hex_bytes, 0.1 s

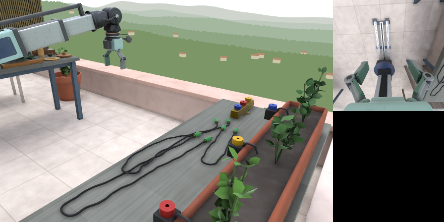R -239 275 1168, 0 100 0, 79 0 -61, 96. Base. Camera 477, 0 39 92, 100 -1 0

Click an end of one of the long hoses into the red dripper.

800800800800800800000977802800
